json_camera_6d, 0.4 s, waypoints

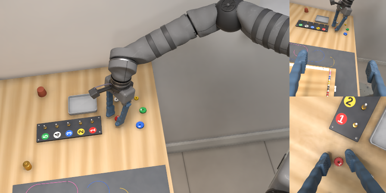R -100 68 1367, -15 68 71, -67 -60 44, 32. L -62 275 943, -3 -38 93, 99 -13 -3, 124. Camera 1193, -4 -56 -83
{"right": {"position": [-0.100, 0.068, 1.367], "rotation": [-0.730, 0.412, -0.546, -0.668, -0.602, 0.438], "gripper": 0.032}, "left": {"position": [-0.062, 0.275, 0.943], "rotation": [-0.131, -0.917, -0.376, 0.991, -0.131, -0.026], "gripper": 0.124}}

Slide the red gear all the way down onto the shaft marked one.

{"right": {"position": [-0.099, 0.074, 1.376], "rotation": [-0.730, 0.411, -0.546, -0.667, -0.603, 0.438], "gripper": 0.032}, "left": {"position": [-0.062, 0.275, 0.943], "rotation": [-0.132, -0.917, -0.376, 0.991, -0.131, -0.026], "gripper": 0.124}}
